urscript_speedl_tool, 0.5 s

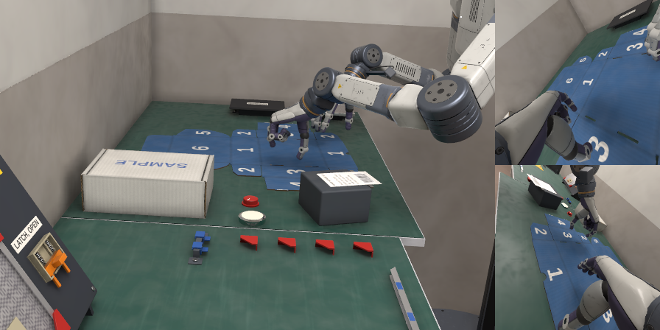R 266 459 1669, -9 99 -7, -73 -12 -67, 96, tips 15 -12 123, 21 105 124, 4 106 125, -12 107 121, -27 101 104. L 115 466 1465, -8 99 7, 81 11 -58, 44, tips 16 -5 123, 16 -84 119, 6 -44 75, -10 -40 66, -21 -39 59. Camera 520, 2 33 94, 100 -5 0

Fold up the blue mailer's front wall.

speedl(in_tool([-0.098, 0.138, 0.019, 0.13, 0.04, -0.53]), a=5) # right
rq_move(0) # right
set_thumb([0.000, 0.000, 0.000]) # right
set_index([0.000, 0.000, 0.000]) # right
set_middle([0.000, 0.000, 0.000]) # right
set_ring([0.000, 0.000, 0.000]) # right
set_little([0.000, 0.000, 0.000]) # right
speedl(in_tool([0.195, 0.093, 0.006, -0.16, 0.03, 0.05]), a=5) # left
rq_move(183) # left
set_thumb([0.000, -0.016, -0.019]) # left
set_index([0.001, 0.011, -0.006]) # left
set_middle([0.000, 0.000, 0.000]) # left
set_ring([0.000, 0.000, 0.000]) # left
set_little([0.000, 0.000, 0.000]) # left
